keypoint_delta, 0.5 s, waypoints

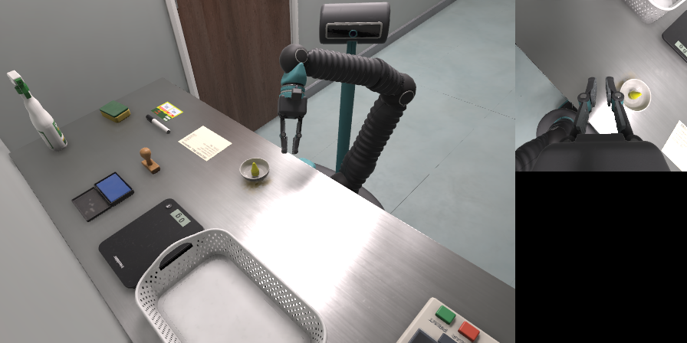R 20 630 722, -12 69 -71, -98 -18 0, 15. Camera 730, -7 70 71, 99 10 0

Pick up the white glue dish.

R501509537429505520434501544
